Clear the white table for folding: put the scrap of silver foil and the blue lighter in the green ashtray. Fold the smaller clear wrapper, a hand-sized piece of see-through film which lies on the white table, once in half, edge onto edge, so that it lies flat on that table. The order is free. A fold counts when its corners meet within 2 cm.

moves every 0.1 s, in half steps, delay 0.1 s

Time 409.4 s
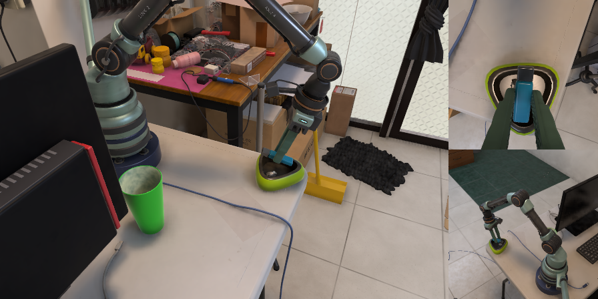C538 R527620397466594507519500598021

R500530500
R500526500
R499522502500500500510
R499514502500500500508
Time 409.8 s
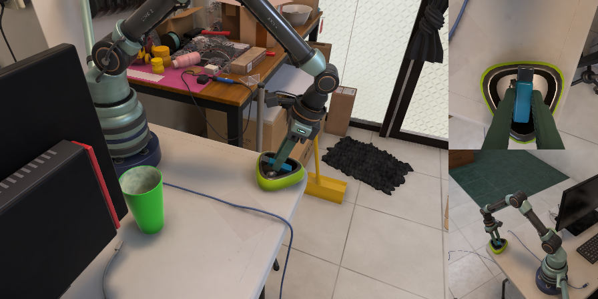C538 R527626397466594507519500598021

hold
hold
hold
hold
R506486499
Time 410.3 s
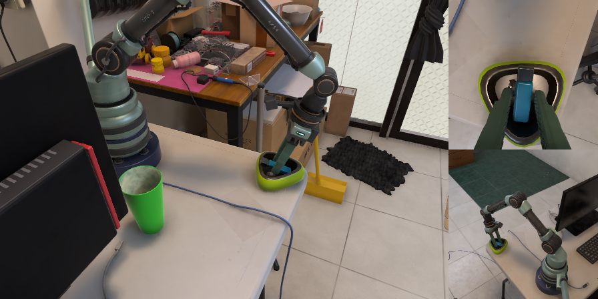C538 R527627397466594507519500598029

R511470498
R514452492501496498500
R511446486503492495500
R494464472505484492500
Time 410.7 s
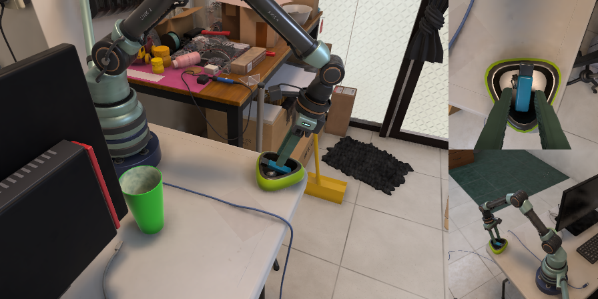C538 R530619396467594507517499599029

R472490461509476486500
R464502456510472485500
R462504455507472485497
R464504456505472484500
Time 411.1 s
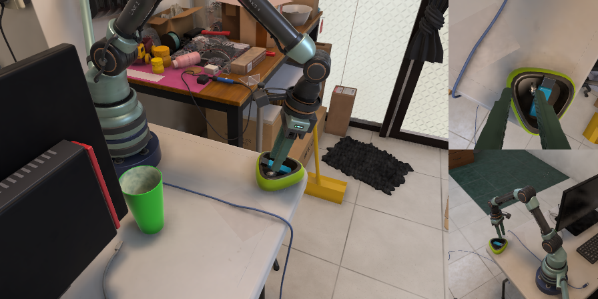C538 R523616387476597508499492600029

R465504459505470484500
R465504459502470485500
R463504458502470485500
R464504456500470486500
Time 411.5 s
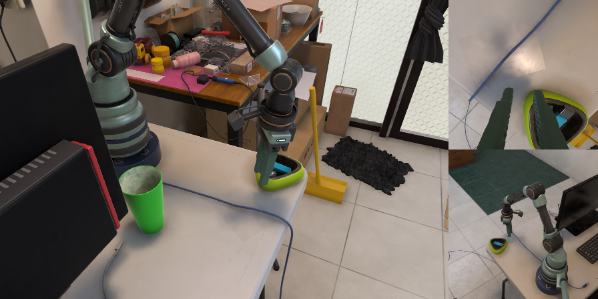C538 R515617377487599506475491596026

R464504456499470487500
R464504456496470488500
R466504457496472488497
R472502466496476491500
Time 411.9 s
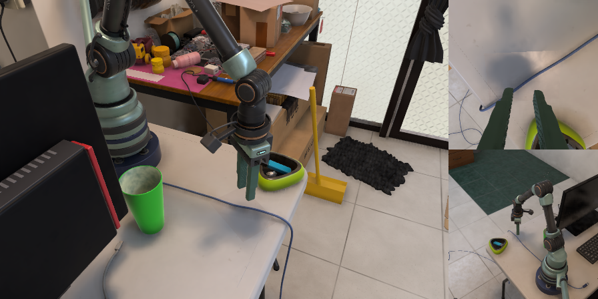C538 R507618367496600503453496588026

R478502474497482493497
R490500486498492496500
hold
R500500500500500500500
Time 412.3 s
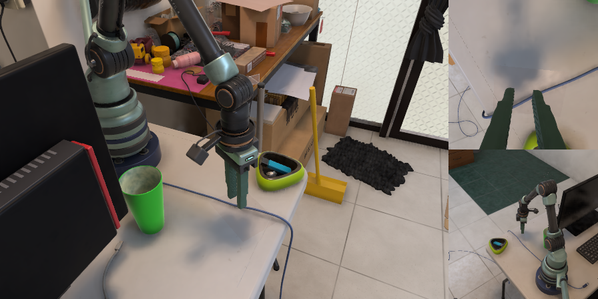C538 R503619362500600500444500583023

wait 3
R500514500
R501530498
R502546497
R502554497
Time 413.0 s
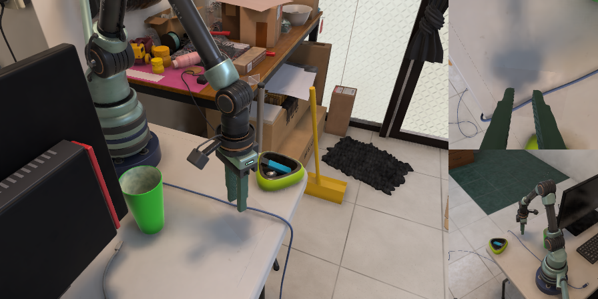C538 R503622362500600500444500583023

R502548497500502500500
R502536497
R501520498
hold
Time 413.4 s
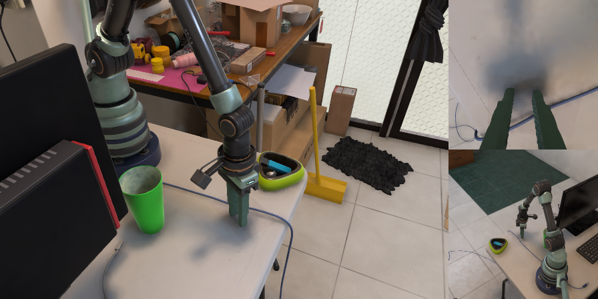C538 R504632361500600500445500583023

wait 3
R500502500
hold
R500504500
R503504495500496500500
R507504485500486500500
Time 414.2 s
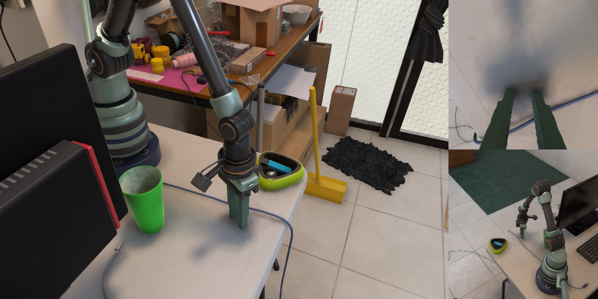C538 R504633361500600500444500583023

R510504476500478500500
R516504467498472499500
R518504464498470499500
R519504462500468500500
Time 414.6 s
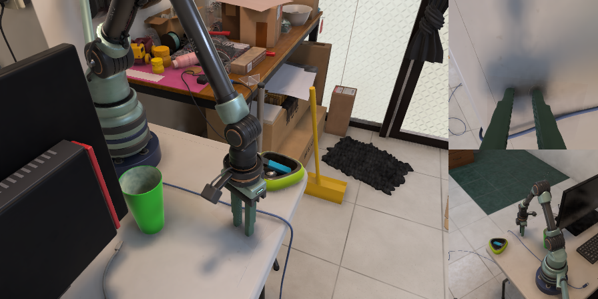C538 R507633355500600500431500572023

R519504462500466500500
R519504462498466499500
R517504466498470499500
R514504471500476500500
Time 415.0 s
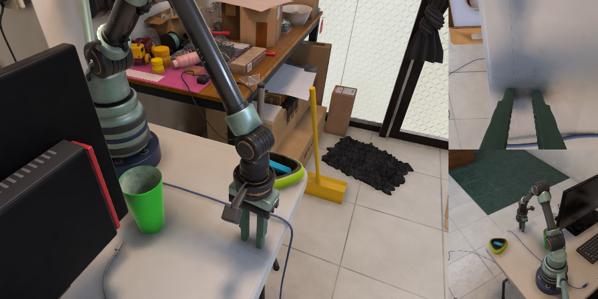C538 R511633347500600500415500553023

R510504480500484500500
R504504490498492499500
hold
R500504500
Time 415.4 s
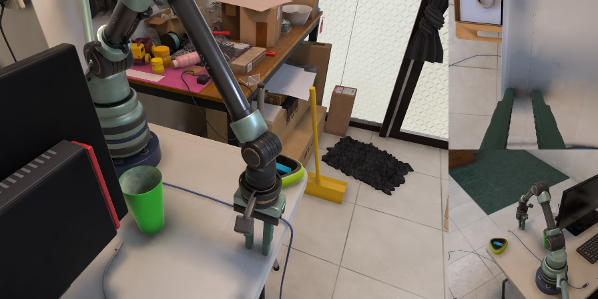C538 R512633344500600500410500544023

hold
R500496500
R500484500
R506474499504500505505
R517474499511500512500
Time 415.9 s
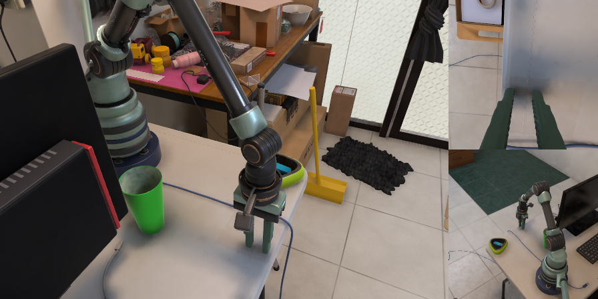C538 R513631344499600501410499544023

R528482501516500520505
R531488500518500523500
R532492499518500523505
R533494500518500523500
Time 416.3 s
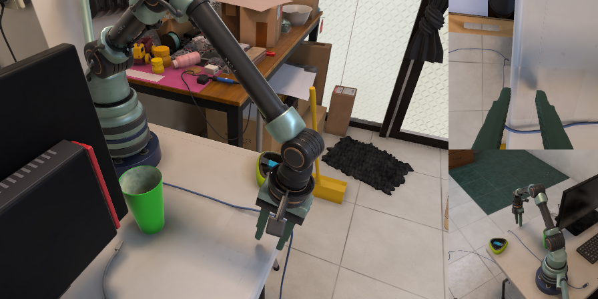C538 R519627344484598513412480543037

R531494500517500522503
R524494499514500519500
R515496498509500513500
R507498497504500505500
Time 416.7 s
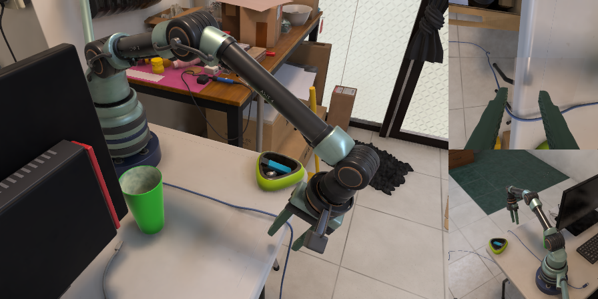C538 R525626344469592524417461540040

R501498498
hold
hold
R496508502
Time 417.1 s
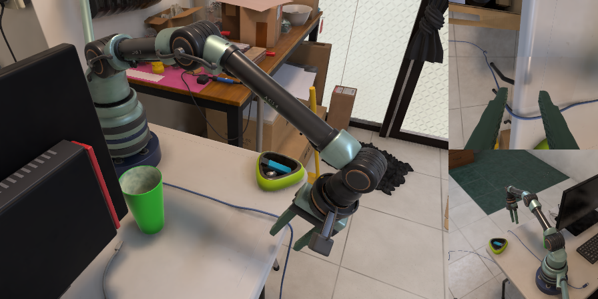C538 R525625344468591525417460539040

R492520505
R487528506
R484532507
R487530506
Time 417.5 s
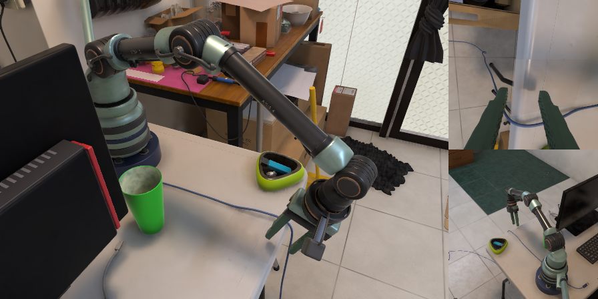C538 R523630345468591525417460539040

R489522507
R489512507
R487502506
R488492504
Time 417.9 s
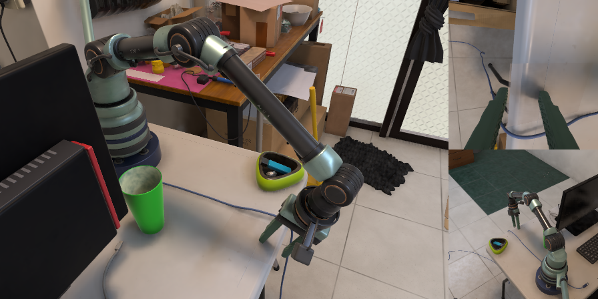C538 R520634346468591525417460539040

R491486504
R493482503
R493482503
R496488502
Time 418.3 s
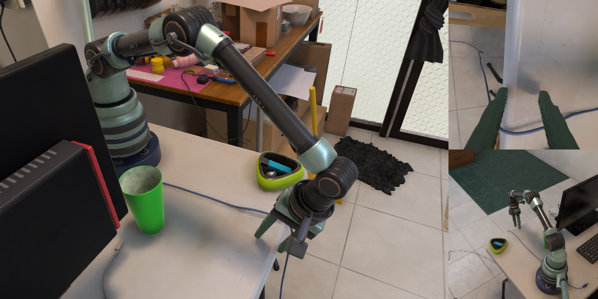C538 R518631347468591525417460539040

hold
hold
R500502500500500500460
hold
R500500500
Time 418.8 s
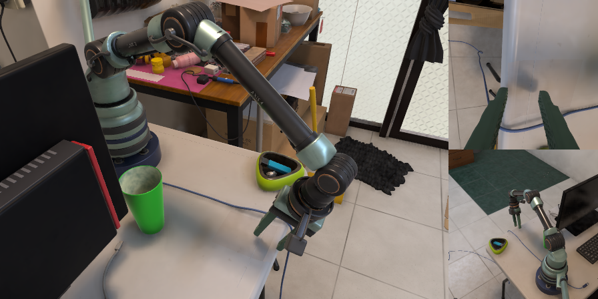C538 R518630347468591525417460539040

hold
hold
hold
hold
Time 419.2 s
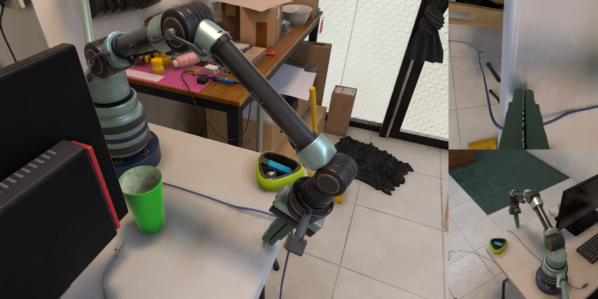C538 R518630347468591525417460539002

hold
R500486500498500496507
R497472501494500491500
R493464503491500487500
R490460505490500486500
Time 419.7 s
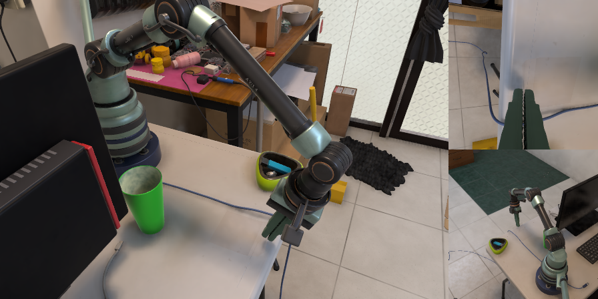C538 R517626347473594522415466540002

R480462509488500485500
R473468513487500483500
R466476516487500483500
R462484519487500483500
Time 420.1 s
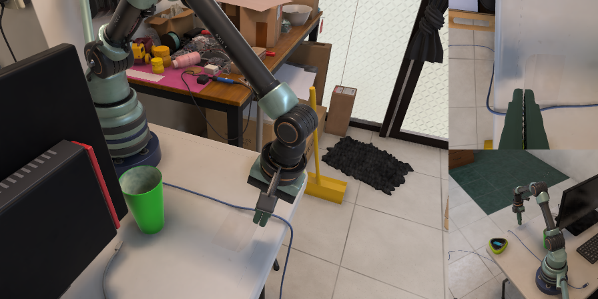C538 R513618350485598512412481543002

R461494520488500485500
R458502521490500486500
R459512519490500489500
R463522517494500491500
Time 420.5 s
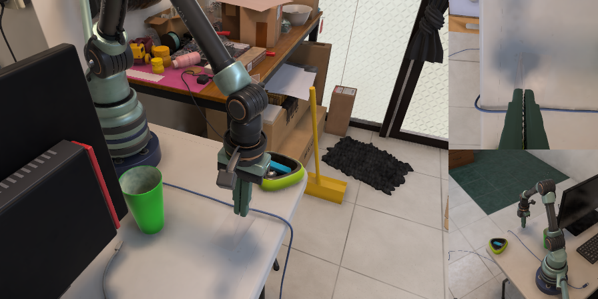C538 R504618354497600503410496544002

R470524514496500495500
R478522512
R489514507
hold
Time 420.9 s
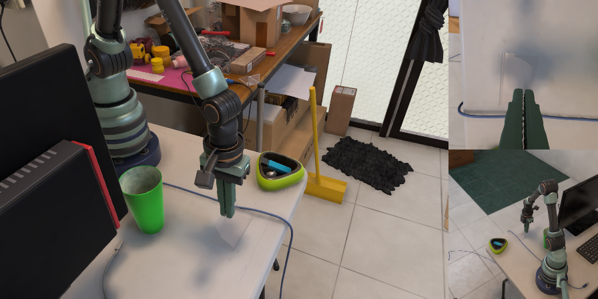C538 R498623357500600500410500544002

hold
hold
R496510500
R494520498
R491524499
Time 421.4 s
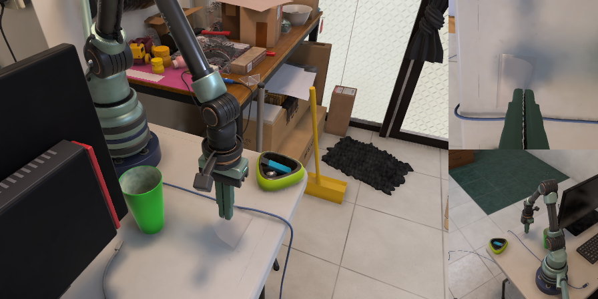C538 R497624357500600500410500544002

R490526501
R489524502
R490518505500500500524
R493510503
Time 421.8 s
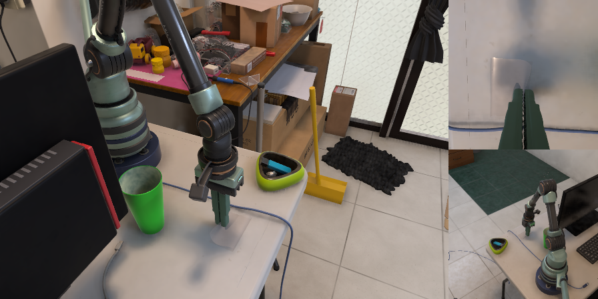C538 R495630357500600500410500544002

hold
R500500500
hold
hold
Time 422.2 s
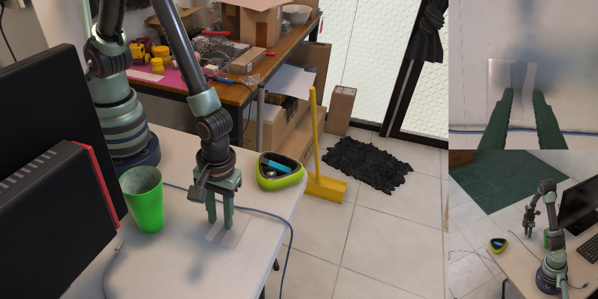C538 R494630358500600500410500544026

hold
hold
R507492497500500500506
R516484493500500500508
R524490489
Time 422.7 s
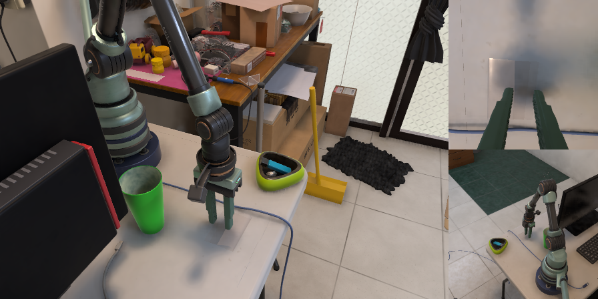C538 R495630357500600500410500544026

R527500487
R517512492
R507520497
R501522498
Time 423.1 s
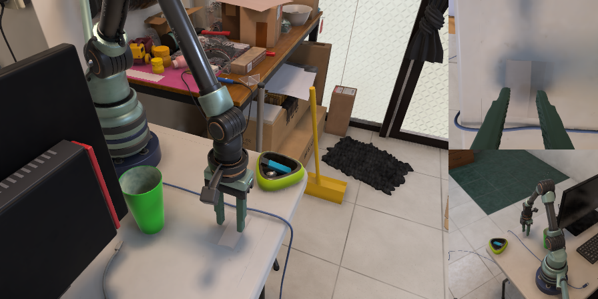C538 R500630355500600500410500544034

R500520500
R500512500
hold
hold
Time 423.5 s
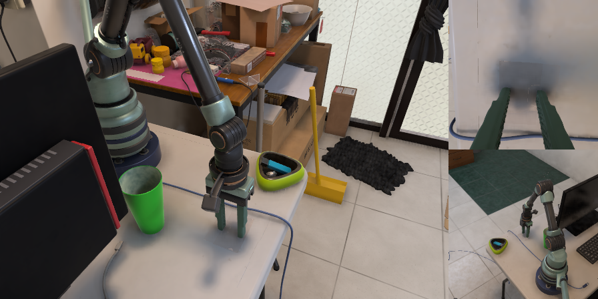C538 R500633355500600500410500544034

R500490500
R501474498500500500509
R505452496
R510438495500500500528
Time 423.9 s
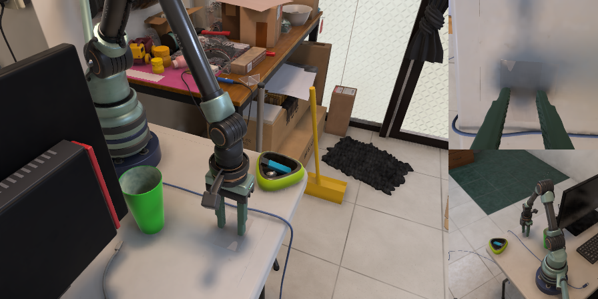C538 R500630355500600500410500544034

R520432491
R524436489500500500508
R520452491
R513468494
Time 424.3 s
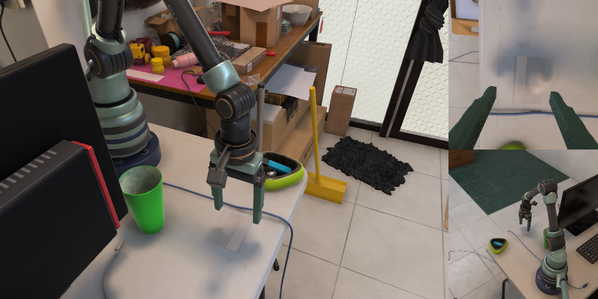C538 R504616353500600500410500544070

R507484497
hold
hold
hold
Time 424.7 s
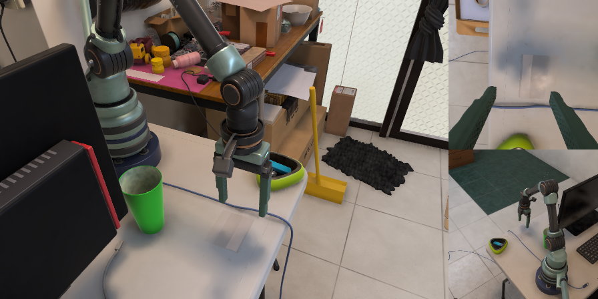C538 R506612352500600500410500544070

R500518500500500500460
R499536502502500501460
R496556502502500504460
R496570502502500504460
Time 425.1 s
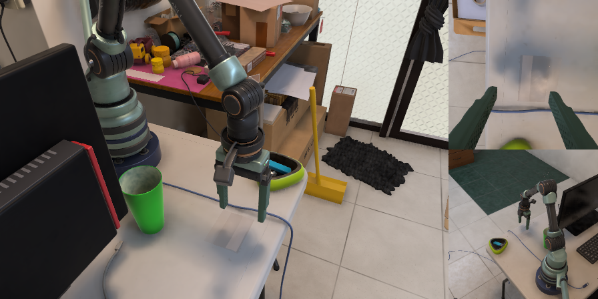C538 R505617352499600501410499544052

R496566502502500501489
R499554502502500501500
R499538502
R500522500
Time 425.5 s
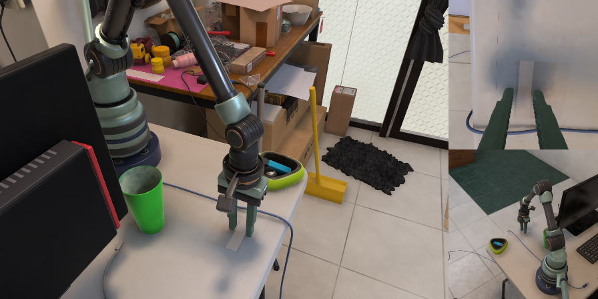C538 R505631353497600503410496544026

R500510500
hold
hold
R501500498
R504500498500500500496
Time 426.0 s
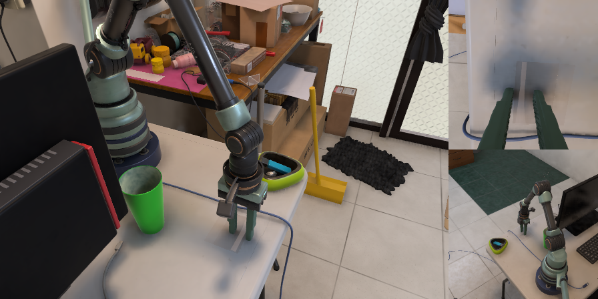C538 R505633353497600503410496544026

R504500498
R503500499502500501492
R503502499
R503502499
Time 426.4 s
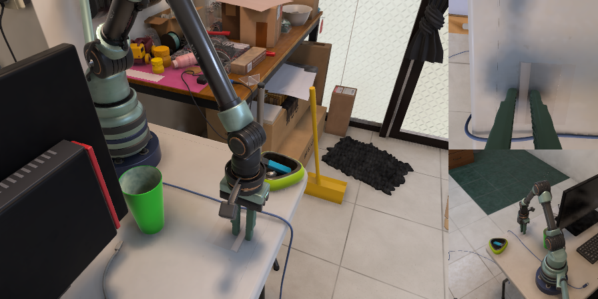C538 R506633352497600503410496544018

hold
hold
R497492501500500500507
R493484503500500500540
R487488506497500498540
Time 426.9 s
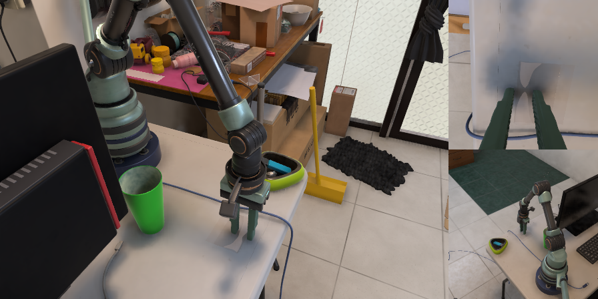C538 R505632352497600503410496544039

R479496511496500495518
R478502512
R480506509498500496500
R488512504
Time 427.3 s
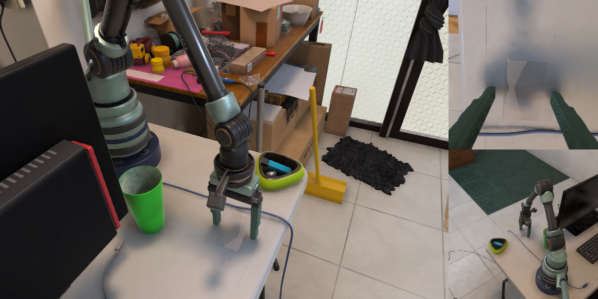C538 R501631355499600501410499544072

R496516502
hold
R500504500500500500500
hold
hold
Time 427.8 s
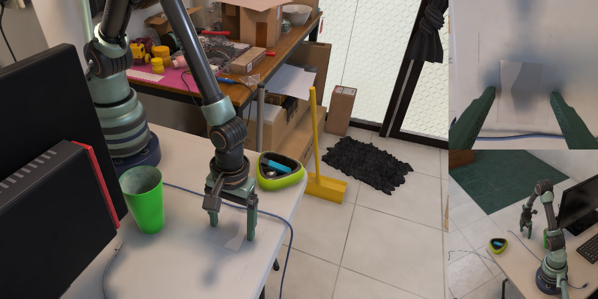C538 R500633355500600500410500544072

R500504500500500500496
R500504500500500500492
hold
hold
hold
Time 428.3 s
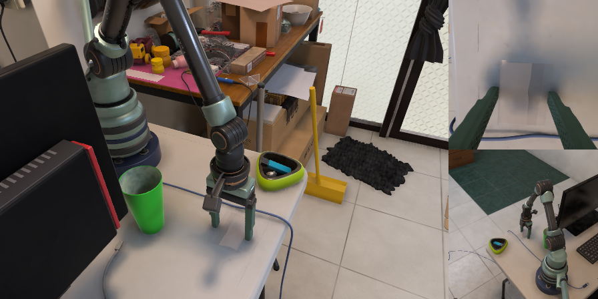C538 R500633355499600501410499544064

hold
hold
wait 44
R500504500498500499493
hold
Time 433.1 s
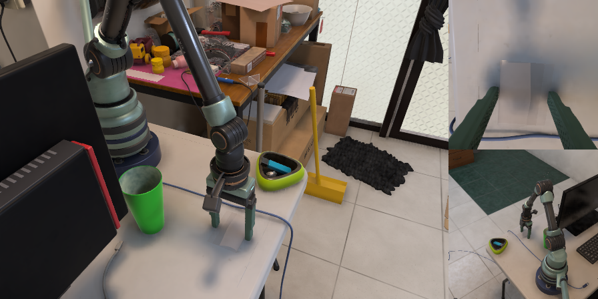C538 R500633355499600501410499544064

hold
hold
hold
hold
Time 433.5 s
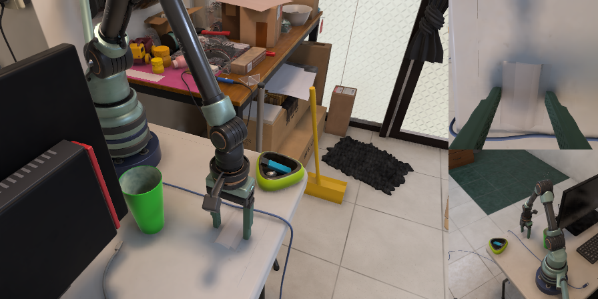C538 R500633355499600500410499544057

R501504498498500499503
R501504498498500499504
R500494500
R500482500500500500490
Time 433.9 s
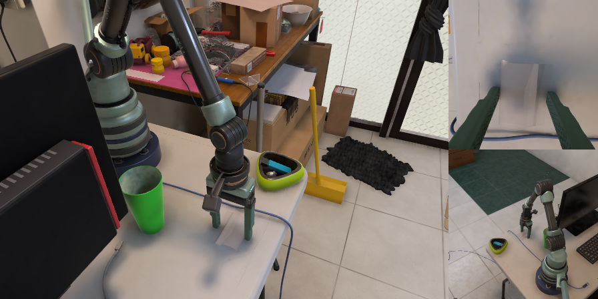C538 R500633355500600500410500544061

R507474497500500500487
R514474492500500500466
R520482491
R520494491502500501500
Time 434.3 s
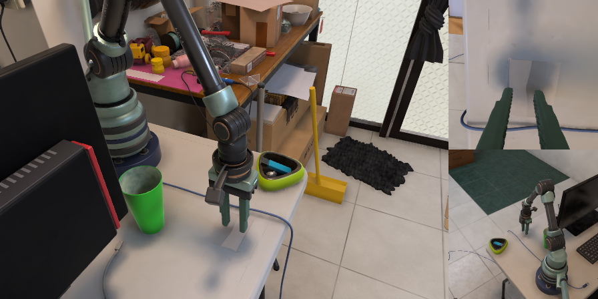C538 R502628354500600500410500544027

R513500494
R506500499
hold
hold
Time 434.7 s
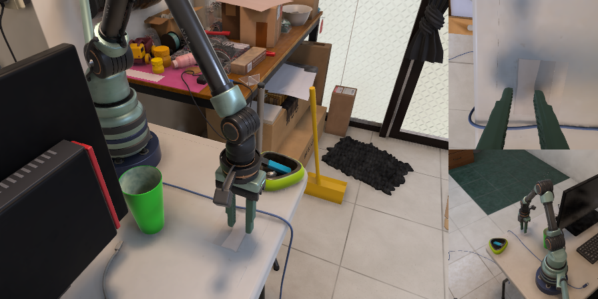C538 R505628353499600501410499544027

R501486498500500500511
R502468497500500500532
R502450497
R504438498498500499525
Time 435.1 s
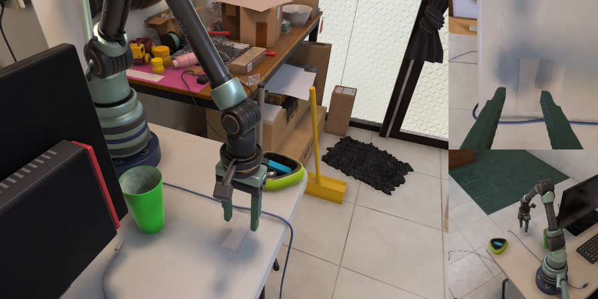C538 R505623353499600501410499544058

R504444498
R503462499
R501482498500500500500
R501494498
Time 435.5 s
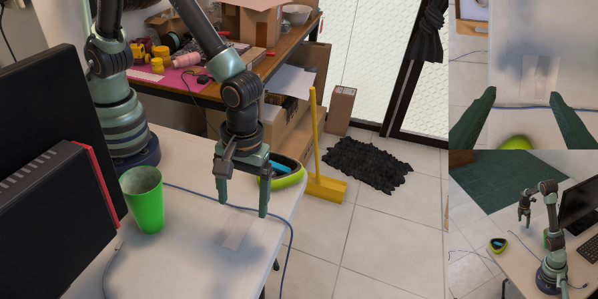C538 R506612352500600500410500544070

hold
hold
hold
hold
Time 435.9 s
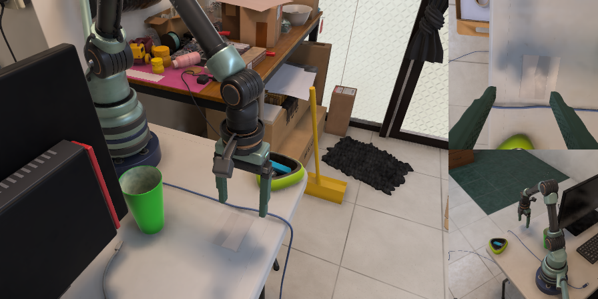C538 R506612352500600500410500544070

hold
hold
hold
hold
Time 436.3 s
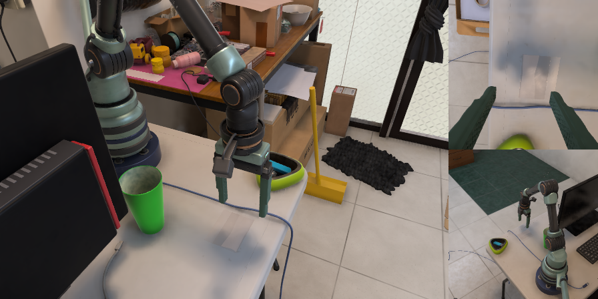C538 R506612352500600500410500544070

done
